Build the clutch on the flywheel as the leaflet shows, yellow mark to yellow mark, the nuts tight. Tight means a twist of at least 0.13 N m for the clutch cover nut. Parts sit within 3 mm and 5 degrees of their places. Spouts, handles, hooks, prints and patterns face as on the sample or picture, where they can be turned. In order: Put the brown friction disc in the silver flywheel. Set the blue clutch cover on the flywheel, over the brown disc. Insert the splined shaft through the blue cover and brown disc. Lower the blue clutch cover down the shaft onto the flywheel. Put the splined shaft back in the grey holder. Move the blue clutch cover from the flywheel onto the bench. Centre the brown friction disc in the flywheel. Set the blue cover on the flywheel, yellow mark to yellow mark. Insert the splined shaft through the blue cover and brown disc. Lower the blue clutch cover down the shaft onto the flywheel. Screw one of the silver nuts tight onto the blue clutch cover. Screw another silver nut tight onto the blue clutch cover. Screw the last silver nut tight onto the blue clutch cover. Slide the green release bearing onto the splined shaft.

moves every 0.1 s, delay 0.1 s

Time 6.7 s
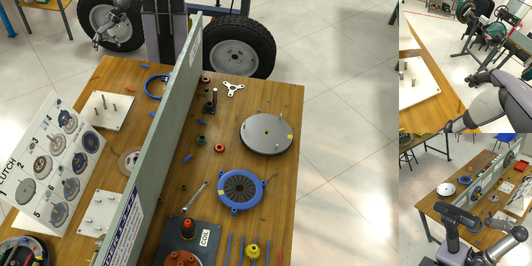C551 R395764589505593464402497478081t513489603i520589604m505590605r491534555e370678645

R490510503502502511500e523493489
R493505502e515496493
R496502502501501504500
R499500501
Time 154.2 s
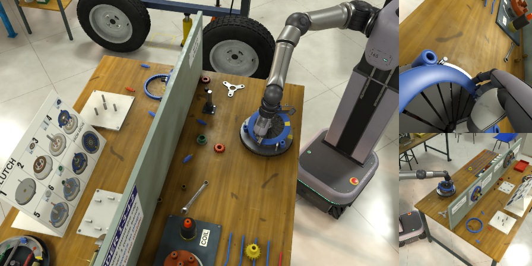C551 R563795486517596523445528421030t512513596i513572601m505538559r492534550e593712557

R503496500
hold
Rm500500497r500501498
Rt504524490
hold
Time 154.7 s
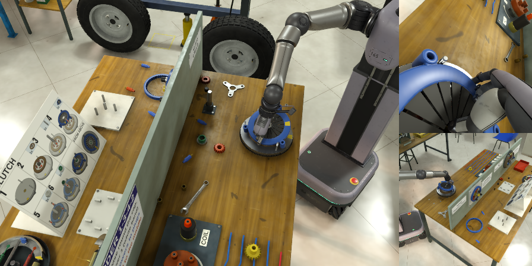C551 R563795486516596523445528421028t513515597i513572601m505539559r492535548e593712557

hold
Rm500500498r500501499
hold
hold
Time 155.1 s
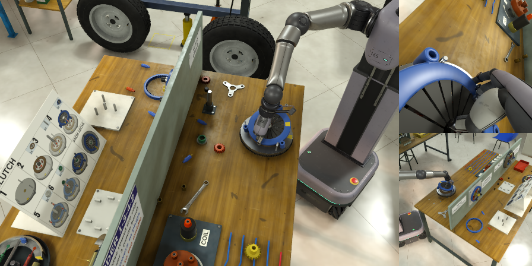C551 R563795486516596524445529422026t514518597i513573601m505541558r492535547e593712557

hold
R502495499
R501493499
R500491499
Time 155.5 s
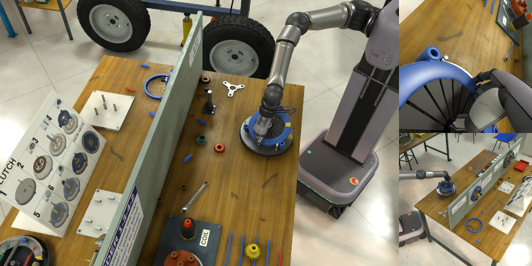C551 R563795487516596523445528422026t515519597i513574601m505541559r492536547e593712557

R500488499
R500484499
R501482499
R501482498
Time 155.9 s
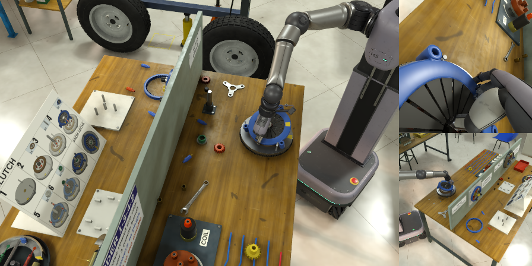C551 R562793487517596524445529422026t516519596i513574601m505541559r492536547e592711558

hold
Rt500518492m500500498r500501500
hold
hold
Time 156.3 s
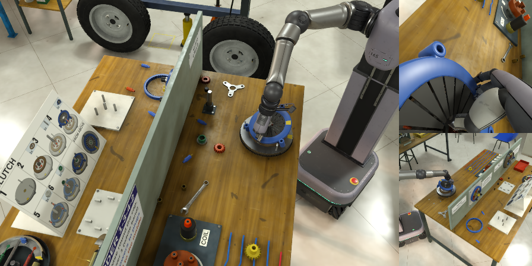C551 R562792486517596523445529422026t517518595i513572601m505541557r492536546e592710558

hold
R502491500501498500500
R503490499501495501500
R504488499500493503500t499519494i503469492m500499499
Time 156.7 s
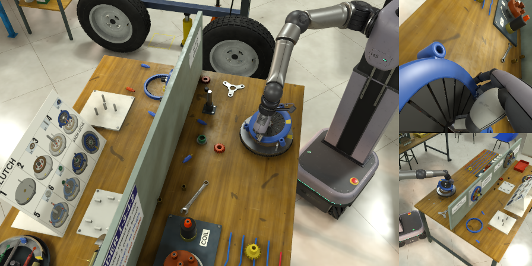C551 R562791486515596523446528421026t516518595i513571601m506541557r492537546e592710558

R504486499499493504500
R504483500499494505500
R503477500500496505500
R503479500501497503500
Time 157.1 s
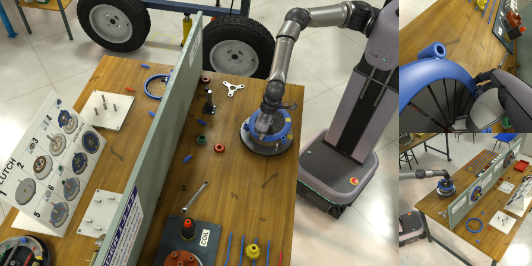C551 R562789486508597521450522416026t516517595i513570601m506541557r492537547e592707560

hold
R503490500503499499500
hold
hold
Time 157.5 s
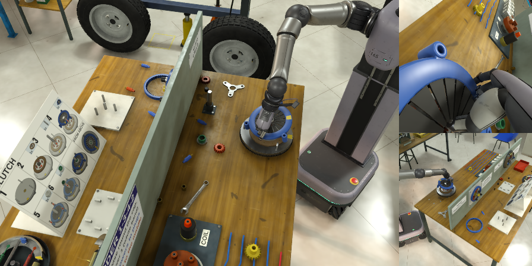C551 R562786486506598521451522416027t516516596i513570601m506541557r492537547e592706561

hold
R503488501501501502500
R503483501500501506500
R503477501498500510500t499521491e505476503
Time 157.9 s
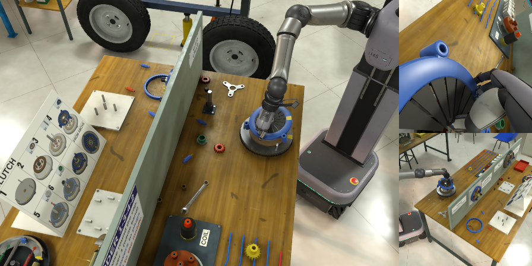C551 R562785486502598520450519416026t517517597i513571601m506541557r492537547e592704561

R503473501498500513500e506474503
R504469503497500515500e508469504
R505468508497500515500
R507474525498502511500
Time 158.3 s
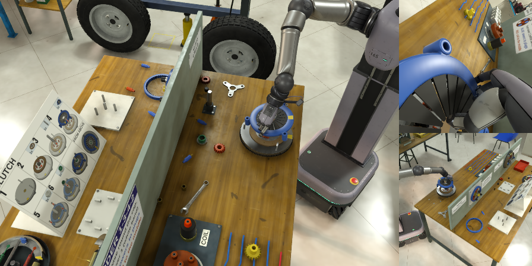C551 R562777486486598515448505415025t519519596i513572601m506540557r492537547e594695563

R510482544500503506500
R514489559501505502500
R517492565502506500500
R521493565502506499500
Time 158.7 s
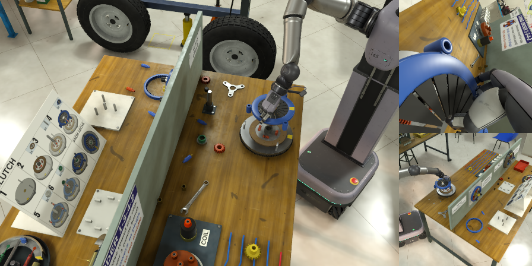C551 R564775504481597514443501418025t519518595i513571601m506540556r492537547e594690577

R524493564503506498500t497519493m499499499
R527494563503506498500e506509567
R528494559503506498500e508516566
R523495542e507515549
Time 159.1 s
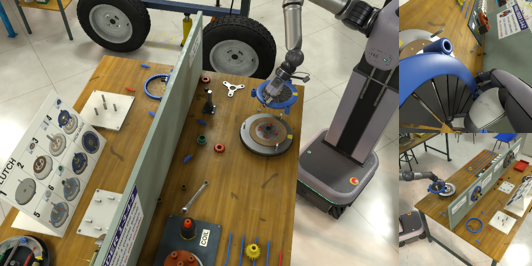C551 R571775522482597515438501421025t519517595i513570601m505539555r492537547e595692598

R515495523e505507525
Rm500499498e503500507
Re502495500
Re501495498
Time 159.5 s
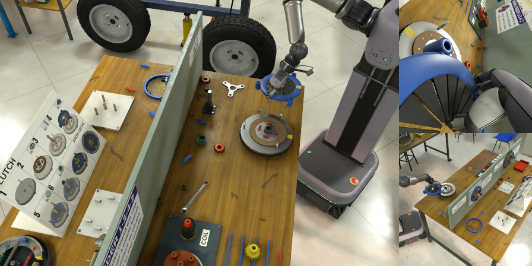C551 R574775527483597516437502422025t520517595i512570601m505539554r492537547e596695605

R503494501e501495498
Re501495498
Re501496498
R493491499502499498500t495517495i504474494m500499498e502493498
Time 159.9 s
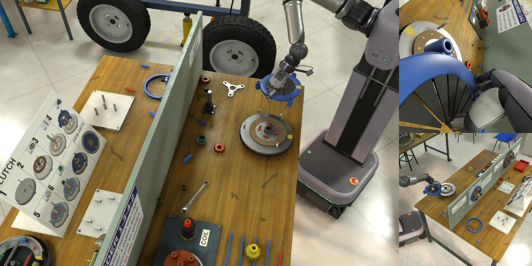C551 R574775528483597516437502422025t520517596i512570601m505538554r492537547e597695605

R474484497503497499500t495515496i504476495e503489495
R458482503503495499500t496514495i503477495e504489499
R450487515504493499500t495513495i502478496e505494507
R458501529504493499500t495512495i501479496e506503518
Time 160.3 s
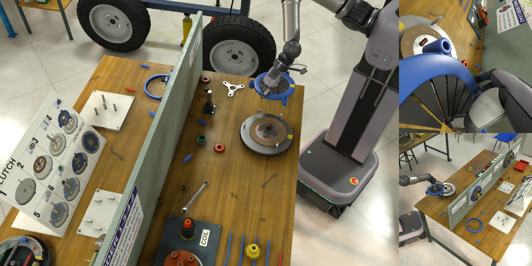C551 R563772528481597517440503420025t520517596i513571601m505538552r492537547e597694606

R474518540504493500500t495511496i502479497e506516526
R494533543504493500500t495510496i502479497e506526529
R510543540504493500500i502479497e506532528
R521549533504493500500e506529524
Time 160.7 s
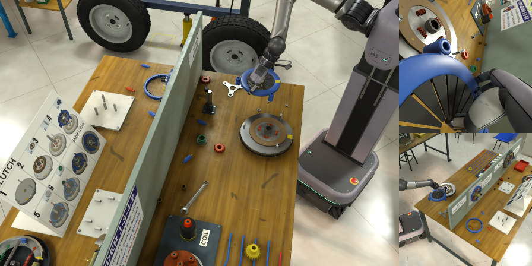C551 R556782541479596518447504416025t519517597i512572601m505538552r492537547e599702616

R527551527505493500500e504526516
R526543520504494500500e502515508
R519526512e500504502
Rt495509495i502479497e500494498
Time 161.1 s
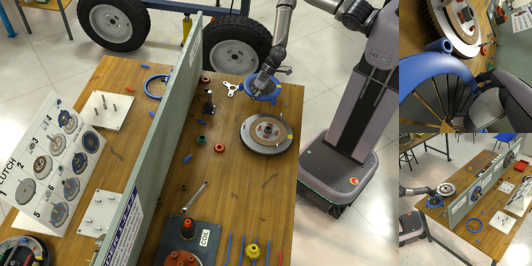C551 R562798549476595518452505412025t520517597i512573600m505537552r492537547e601712621

Re498490496
Re498489495
R503494500503500498500e498494496
Ri503479498e498487495
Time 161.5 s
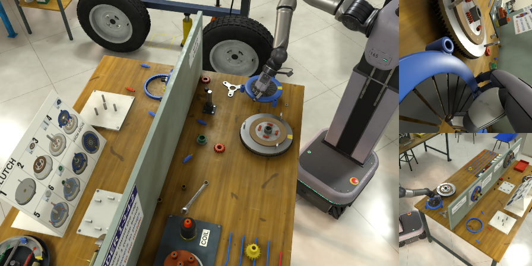C551 R563799549476595518453505412025t521518597i512573600m506537552r492537547e601713621

R503493500e497487494
Re497485495
Re498486495
Re498489495
